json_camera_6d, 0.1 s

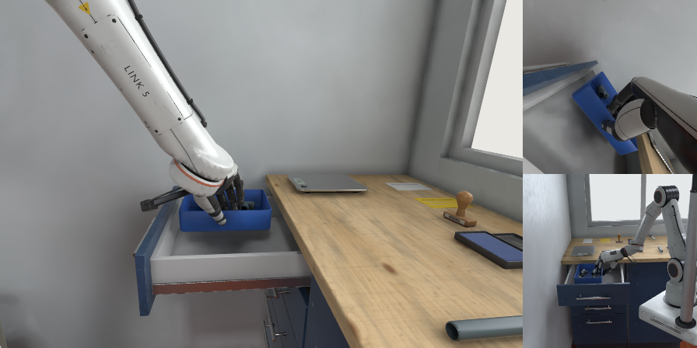R -105 107 706, 20 75 64, -29 -58 76, 0, tips 22 55 176, 30 74 178, 6 74 177, -18 73 173, -40 73 155. Camera 1162, 4 -96 -26
{"arm": {"position": [-0.105, 0.107, 0.706], "rotation": [-0.938, 0.332, -0.102, -0.287, -0.577, 0.765], "gripper": 0.000, "thumb": [0.022, 0.055, 0.176], "index": [0.030, 0.074, 0.178], "middle": [0.006, 0.074, 0.177], "ring": [-0.018, 0.073, 0.173], "little": [-0.040, 0.073, 0.155]}}

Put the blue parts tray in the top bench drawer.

{"arm": {"position": [-0.104, 0.134, 0.714], "rotation": [-0.937, 0.335, -0.097, -0.287, -0.584, 0.759], "gripper": 0.000, "thumb": [0.024, 0.085, 0.164], "index": [0.028, 0.057, 0.171], "middle": [0.006, 0.070, 0.175], "ring": [-0.017, 0.068, 0.170], "little": [-0.039, 0.074, 0.155]}}
